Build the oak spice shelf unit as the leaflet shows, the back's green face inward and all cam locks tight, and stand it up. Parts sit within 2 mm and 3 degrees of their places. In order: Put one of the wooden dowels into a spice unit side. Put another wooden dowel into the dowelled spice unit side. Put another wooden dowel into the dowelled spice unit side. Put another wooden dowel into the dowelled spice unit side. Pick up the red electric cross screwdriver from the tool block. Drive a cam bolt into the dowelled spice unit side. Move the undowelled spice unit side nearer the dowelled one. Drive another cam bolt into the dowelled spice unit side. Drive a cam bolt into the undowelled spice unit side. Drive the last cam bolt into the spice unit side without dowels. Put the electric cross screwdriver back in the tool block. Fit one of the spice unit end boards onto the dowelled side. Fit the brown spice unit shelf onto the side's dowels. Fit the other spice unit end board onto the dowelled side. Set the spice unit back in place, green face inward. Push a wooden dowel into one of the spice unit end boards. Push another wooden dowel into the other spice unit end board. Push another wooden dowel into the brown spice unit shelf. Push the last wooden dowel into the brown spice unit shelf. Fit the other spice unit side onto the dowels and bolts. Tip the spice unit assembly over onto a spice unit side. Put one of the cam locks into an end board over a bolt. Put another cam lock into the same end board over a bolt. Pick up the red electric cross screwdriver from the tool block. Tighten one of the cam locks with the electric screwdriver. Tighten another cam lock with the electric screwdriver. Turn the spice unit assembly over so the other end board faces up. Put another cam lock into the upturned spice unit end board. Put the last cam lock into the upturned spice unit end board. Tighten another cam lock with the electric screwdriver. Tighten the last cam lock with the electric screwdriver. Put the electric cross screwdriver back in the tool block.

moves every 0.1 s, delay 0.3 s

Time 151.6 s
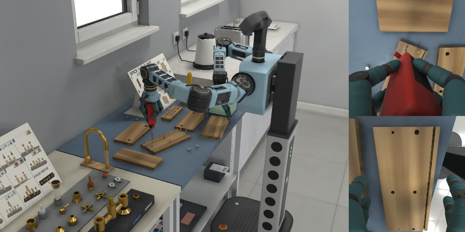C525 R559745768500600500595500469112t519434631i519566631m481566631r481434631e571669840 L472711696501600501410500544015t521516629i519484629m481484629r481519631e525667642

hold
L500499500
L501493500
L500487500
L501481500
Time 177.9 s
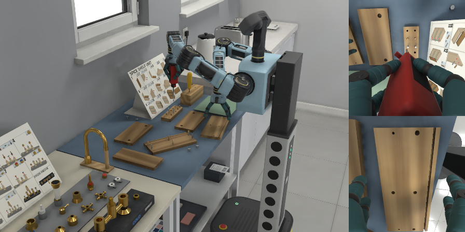C525 R558745768500600500595500469112t519434631i519566631m481566631r481434631e571669840 L498698796500600501411500545016t521516629i519484629m481484629r481519630e516648721

hold
hold
hold
hold
hold
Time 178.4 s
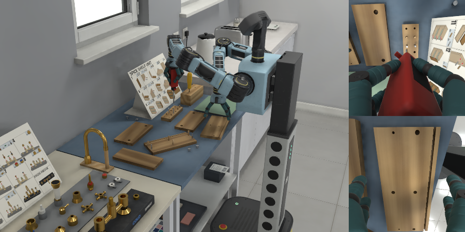C525 R558745768500600500595500469112t519434631i519566631m481566631r481434631e571669840 L498703797500600502411499545016t521516629i519484629m481484629r481519630e516650721

hold
L500499498
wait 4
L502503499
L502508499
L501512499
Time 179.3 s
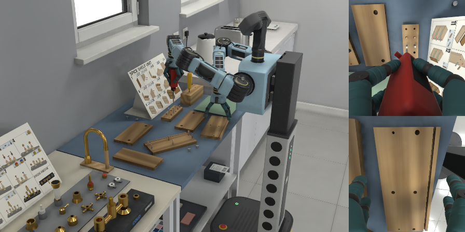C525 R558745768500600500595500469112t519434631i519566631m481566631r481434631e571669840 L498703797500600502411499545016t521516629i519484629m481484629r481519630e515650721

L501513500
L501511500
L501508500
L501506499
L501505499
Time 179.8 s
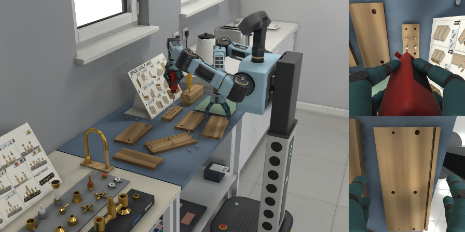C525 R558745768500600500595500469112t519434631i519566631m481566631r481434631e571669840 L498708797500600502410499545016t521516629i519484629m481484629r481519630e515652721

L501505499
L501504499
hold
hold
hold
